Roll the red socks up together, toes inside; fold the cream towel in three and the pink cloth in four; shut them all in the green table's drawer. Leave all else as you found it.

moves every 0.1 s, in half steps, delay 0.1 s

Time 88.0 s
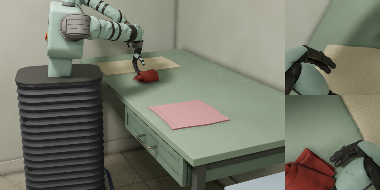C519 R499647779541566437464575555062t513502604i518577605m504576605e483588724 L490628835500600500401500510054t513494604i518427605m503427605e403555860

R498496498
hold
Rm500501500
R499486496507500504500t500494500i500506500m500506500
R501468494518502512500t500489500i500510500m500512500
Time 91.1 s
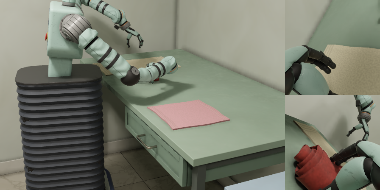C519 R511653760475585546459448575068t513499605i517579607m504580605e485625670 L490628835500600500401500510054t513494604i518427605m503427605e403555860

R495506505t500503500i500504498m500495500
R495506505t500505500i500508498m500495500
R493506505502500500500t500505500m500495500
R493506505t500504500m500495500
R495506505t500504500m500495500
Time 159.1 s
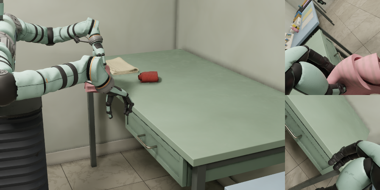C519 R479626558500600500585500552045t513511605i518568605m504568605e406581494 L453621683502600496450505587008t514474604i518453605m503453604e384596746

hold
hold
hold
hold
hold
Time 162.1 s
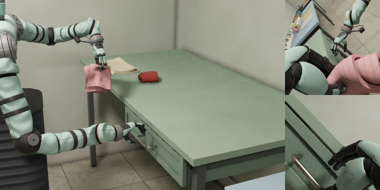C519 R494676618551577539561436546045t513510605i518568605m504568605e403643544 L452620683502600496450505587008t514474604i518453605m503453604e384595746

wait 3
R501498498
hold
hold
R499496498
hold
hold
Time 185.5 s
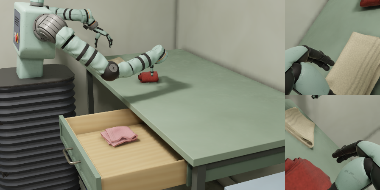C519 R512646757494590544489456589080t513493604i518586605m503588605e461622675 L444626826500600500400500490070t513502604i517419605m503419605e354581857

R498542499t500505500i500494500m500495500
R497522497t500503500m500495500
Rt500507501i500495501m500498500
Rt501514501i499491501m500495500
Rt501500500i499500500m500499500
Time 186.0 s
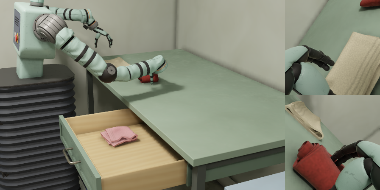C519 R512654757495590544489456589062t512503605i518577606m503578605e460624676 L444625826500600500400500490070t513502604i517419605m503419605e354581857

Rt500496499i500503499
Rt500499499i500499499m500496500
R499500497m500495500
R498502499t500504500i500494500m500495500
R497500501t500505500i500494500m500495500
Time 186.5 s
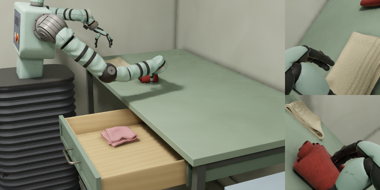C519 R512655757494590544489456589056t513506604i517574605m504574605e460624677 L444626826500600500400500490070t513502604i517419605m503419605e354581857

R498500504t500505500i500494500m500495500
R498500504i500494500m500495500
R498500504t500504500i500495500m500495500
R498500504t500504500i500495500m500495500
R497502503t500504500i501495500m500495500
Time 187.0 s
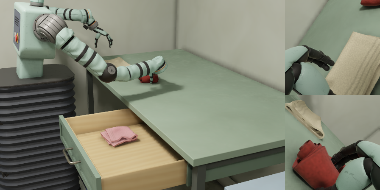C519 R512655758494590543489456589041t513512604i517566605m504566605e460624678 L444626826500600500400500490070t513502604i517419605m503419605e354581857

R497502503t499504500i501495500m500495500
R498500504t500504500i500495500m500495500
R498502504t500504500m500495500
R498502506t500504500i500495500m500495500
R497500507t500504500i500495500m500494500
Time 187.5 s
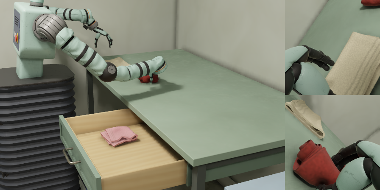C519 R512656759495590543489456589031t513517604i518561605m504561606e460624679 L444626826500600500400500490070t513502604i517419605m503419605e354581857

R497500507t500504500i500495500m500494499
Rt500504500i500495500m500494499
R497492501498500499500t500504500i500495500m500494500
R495474502494500500500t500505500i500494500
R494456504489500500500t500506500i500493500m500494500
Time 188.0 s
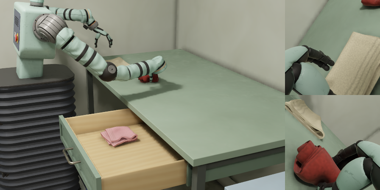C519 R512655761495590542489457590022t513520605i518555606m504554606e461623679 L444626826500600500400500490070t513502604i517419605m503419605e354581857

R492440503486500498500t500506499i500493499m500493499
R492428499482500497500t500507499i500492499m500493499
R491426496479500498500t500503499i500492499m500493499
R492428494476500496500i500492499m500493499
R492428492475500498500i500491499m500492499
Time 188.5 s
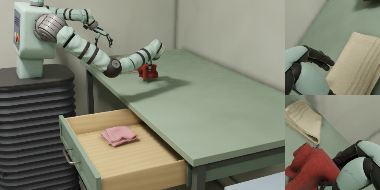C519 R510638761497596526489474596016t512520605i518549606m503548607e468614676 L444625826500600500400500490070t513502604i517419605m503419605e354581857

R493434491479500498500t500504499i499492498m500492498
R493448491484498497500i499492498m500492499
R496466494489498500500t501509499i499495499m500496498
R497484497t501517497i499492497m501495497
R497494497t502524494i499487495m501493495
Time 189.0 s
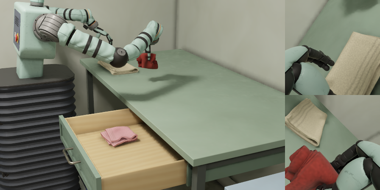C519 R509625759499599511488489599014t512516605i518543606m503543607e473605676 L444626826500600500400500490070t513502604i517419605m503419605e354581857

R499496497500500500500t502525494i499488495m501492496
Rt503525494i498489495
Rm501492496
Rt503526493m501491495
hold
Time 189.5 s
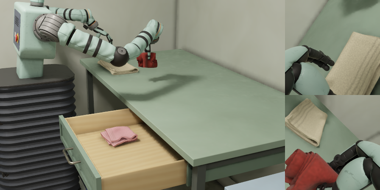C519 R509625759499599510488490599012t512517605i522540605m504543607e473605676 L444626826500600500400500490070t513502604i517419605m503419605e354581857

Rt502526493
hold
hold
R496498494
R483498473
R469498450500498500500
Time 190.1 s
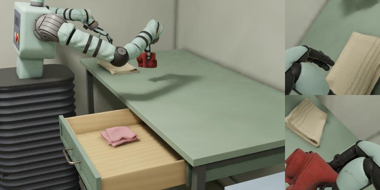C519 R508625758499599510488490599011t512517605i522541605m506542606e472606673 L444626826500600500400500490070t513502604i517419605m503419605e354581857

R458498428498496499500
R450500412e478522417
R444502405499494502500e471520410
R443500404499494502500e467512408
R444500405497494501500e464506409
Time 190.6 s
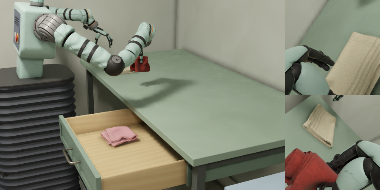C519 R496626737500600510485490598011t513517605i522541605m506542606e465611650 L444625826500600500400500490070t513502604i517419605m503419605e354581857

R444502407497494503500e459500411
R444502407497494503500e452494413
R444502407e446490412
R444502407497494501500e441488414
R444502407e435484418
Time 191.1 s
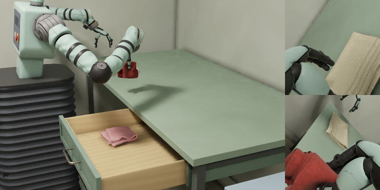C519 R480627711499600509481492598011t513517605i522541605m506542606e451610625 L444626826500600500400500490070t513502604i517419605m503419605e354581857

R444502405497494501500e426480423
R443502404e417478428
R442500406497494503500e412478435
R444502407497494503500e408480444
R444502407497494501500e403482453
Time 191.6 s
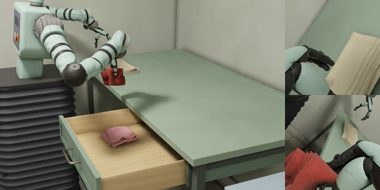C519 R467628688499600508478492597011t513517605i522541605m506542606e432606609 L444625826500600500400500490070t513502604i517419605m503419605e354581857

R444502407497494501500e399484462
R443504409e398488474
R444510411496496500500
R447530419496494500500
R455554431
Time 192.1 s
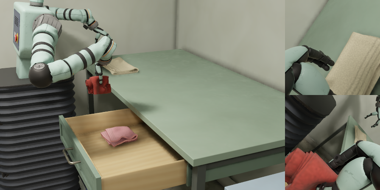C519 R450630661500600506474494596011t513517605i522541605m506542606e397604600 L444625826500600500400500490070t513502604i517419605m503419605e354581857

R467578454m498491496
R478594475e456552533
R484600487497498501500e467562543
R487598490m499490495e472558545
R488594488500500500500e475550544
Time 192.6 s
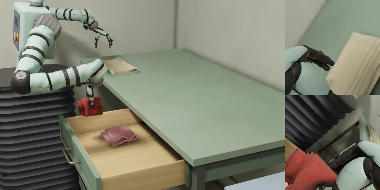C519 R443652653498600506472494596011t513517606i522541605m505542607e385614607 L444626826500600500400500490070t513502604i517419605m503419605e354581857

R488588482502500501500i494489495e480544542
R493576475504500502500e490536535
R496566468506500502500e499528528
R501556466508500501500i496487494
R505544467506500500500i496487494
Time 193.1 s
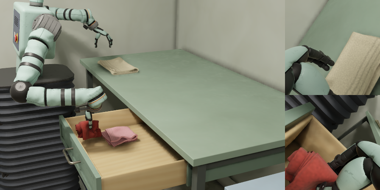C519 R441676647497599510473489596012t513518606i520542606m504542607e381626617 L444626826500600500400500490070t513502604i517419605m503419605e354581857

R507532473504500502500i498486494
R504520480502500501500i500486494
R500508489
hold
R498498499
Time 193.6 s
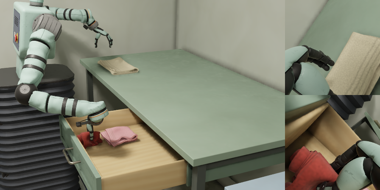C519 R443685641496599515473485595011t513518606i519542605m504542607e384628619 L444625826500600500400500490070t513502604i517419605m503419605e354581857

Rt502526493
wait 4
R499498502
hold
hold
hold
R499498497t501522495i497491497m499494497
R500496496t500506499i499509502m498512501
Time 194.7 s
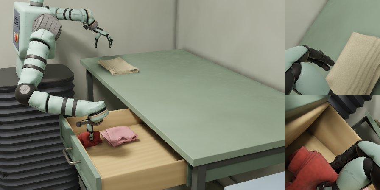C519 R443685641496599514473485595011t513518606i519542605m504542607e385628619 L444625826500600500400500490070t513502604i517419605m503419605e354581857

Rt500487500i500531502m499530501
R500496496t500481499i500539500m501532499
R500496496t501478498i499533496m502524497
R500496496t500488498i499517496m501515497
Rt500496499i500505497m500507498
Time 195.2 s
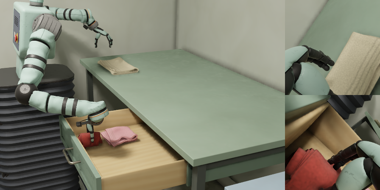C519 R443684640496599514473485595065t513499605i518579607m504576606e385628618 L444625826500600500400500490070t513502604i517419605m503419605e354581857

R499494497
R499494497m500501500
R499492497
R500486496
R500478496
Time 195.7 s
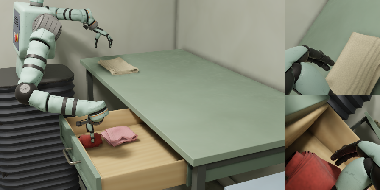C519 R443683639496599514473485595071t513497604i518581605m504581605e385627617 L444625826500600500400500490070t513502604i517419605m503419605e354581857

R500460496
R502440496
R506424502e501464468
R509414510e505462467
R511408515e510456465
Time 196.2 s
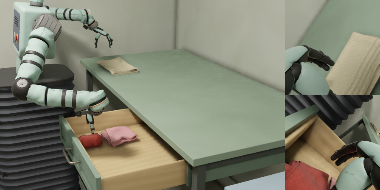C519 R444670639496599514473486595071t513497604i518581605m504581605e384620611 L444625826500600500400500490070t513502604i517419605m503419605e354581857

R513406516e515452465
R509424515
R506444511
R504468506
hold
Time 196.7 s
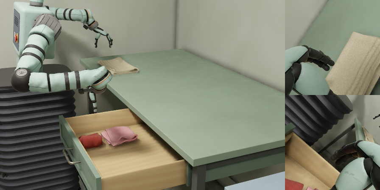C519 R447649643496599514473486595071t513497604i518581605m504581605e388608603 L444625826500600500400500490070t513502604i517419605m503419605e354581857

hold
hold
R509492515500508500500
R524486532500518500500
R534480543497524501500
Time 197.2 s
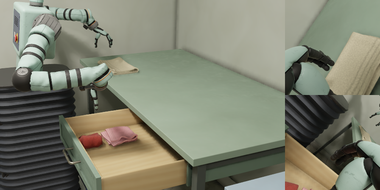C519 R449647645496599514477485596071t513497604i518581605m504581605e388609603 L444625826500600500400500490070t513502604i517419605m503419605e354581857

R541476552496530500500
R544474555496534500500e530524511
R545472558497534501500
R545472558498534499500
R546474556496534498500
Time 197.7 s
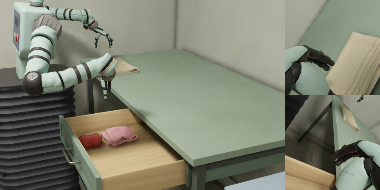C519 R463641661498599511509490599071t513497604i518581605m504581605e399614605 L444625826500600500400500490070t513502604i517419605m503419605e354581857

R544474555496534500500e550510510
R543474557497534501500e556508512
R545474558498534499500e560504512
R546474556496532498500e566500513
R546474556496532498500e574494516
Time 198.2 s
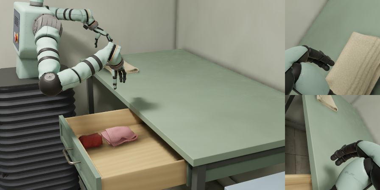C519 R476635677500600506540494592071t513497604i518581605m504581605e416614608 L444626826500600500400500490070t513502604i517419605m503419605e354581857

R545474558496534498500e577490519
R545472558498534499500e581488525
R546472556497534501500e582486532
R546474556496534500500e585484540
R544474555496532498500e581484545
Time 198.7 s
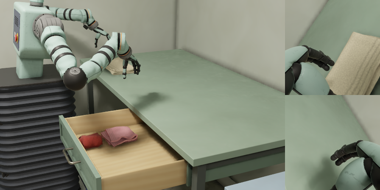C519 R489629693500600502566499575071t513497604i518581605m504581605e439610615 L444625826500600500400500490070t513502604i517419605m503419605e354581857

R535478545498526499500
R524482532498520499500
R511488515
R503494503
hold
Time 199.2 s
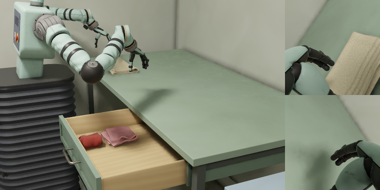C519 R495625700500600500577500564071t513497604i518581605m504581605e449607621 L444626826500600500400500490070t513502604i517419605m503419605e354581857

hold
R489502521501502498500 L498502506501500498500
R479506550503504497500 L495506511500500496500
R472506573504504495500e527532555 L494508515500500494500
R466508586505504493500e529538571 L492508518501500492500
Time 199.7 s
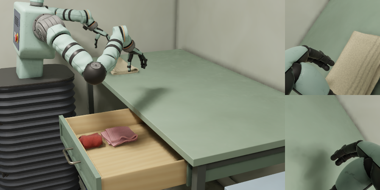C519 R492627710502600502578497562071t513497604i518581605m504581605e453611628 L444627828502600500401502490070t513502604i517419605m503419605e352581857

R464510591505504493500e529538580 L491510520501500492500
R462510590505504493500e525538586 L490512518501502492500
R462510590505504493500 L492510518501502492500
R464510591505504493500 L492510518501500492500
R464510591505504493500 L492512518501500492500
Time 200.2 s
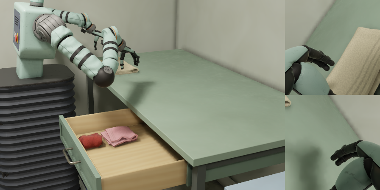C519 R482631736509600505580490559071t513497604i518581605m504581605e459621652 L442631834510599501401510491070t513502604i517419605m503419605e345580856

R464510591506506492500 L492512518499500491500
R462512590506506492500 L492512518499500491500
R463512589505504493500 L492512518501500492500
R465514587507504494500 L493514517500500494500
R465514589507504494500 L493514517500500494500
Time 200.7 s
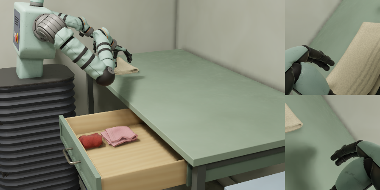C519 R473635761516598509582482554071t513497604i518581605m504581605e456627678 L441635839517598501402517491070t513502604i517419605m503419605e340581855

R465514589505504493500e484498580 L493512517501500492500
R465516587505504493500e485490578 L493512517501500492500
R465516587507504494500e482488575 L493514517501500492500
R467516588507504494500e478484578 L493514517501500492500
R467516588507504494500e475480576 L493514517501500492500
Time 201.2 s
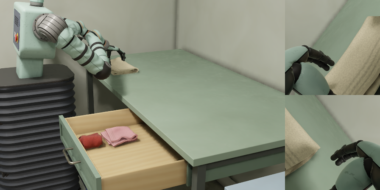C519 R464640787522597512584475549071t513497604i518581605m504581605e451625701 L439640845525597502403525492070t513502604i517419605m503419605e336583854

R467514584507504494500e481468577 L493514517501500492500
R472512566504504495500e493458562 L495512513
R482508547503502497500e500462546 L494508508502500496500
R493502523e501476524
R498498504502500501500e501492507
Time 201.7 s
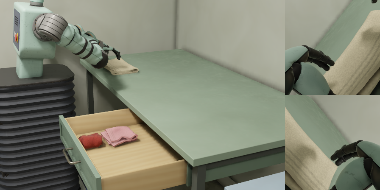C519 R458643804527595514584470546071t513497604i518581605m504581605e448617715 L438643849529596502405529492070t513502604i517419605m503419605e334586853

hold
R500498496
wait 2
L499496497
hold
L500496496
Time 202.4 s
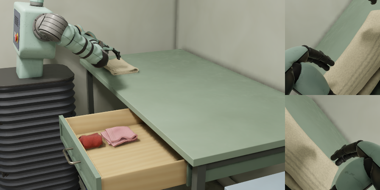C519 R458643804526595514584470546071t513497604i518581605m504581605e448617715 L438643849529596502405529492070t513502604i517419605m503419605e334586853

hold
hold
L499496497
R499514497t500507500i500493500m500495500e506492502 L499514497t500495500i500504500m500505500
R500546500e514484504 L501544498
R501560498t500506500i500493500m500495500e515480506 L503558499t500495500i500504500m500505500
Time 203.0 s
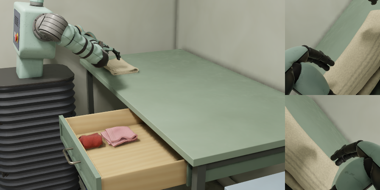C519 R458646804526595514584470546064t513501604i518577605m504578605e449616715 L439646848529596502405529492066t513500604i517422606m503422605e334590852

R502550496t500505500i500496500m500495500e512482507 L503550499t500495500i500504500m500505500
R502530496m500499500e506486507 L501530498i500504500
R499510497t500509500i500494500m500498500e502492505 L499510497t500495500i500502500m500501500
Rt500502500i500498500 L497500497t500499500m500501500
Rt500499500i500501500m500498500 Li500501500
